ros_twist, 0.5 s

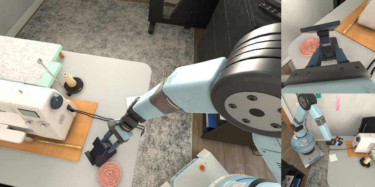R 693 368 62, -7 81 -58, 100 9 0, 44. Camera 534 314 753, 37 -27 -89, -57 -82 2

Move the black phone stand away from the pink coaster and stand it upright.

twist: {linear: {x: -0.002, y: 0.023, z: -0.016}, angular: {x: 0.00, y: 0.00, z: 0.00}}
gripper: {position: 0.044}
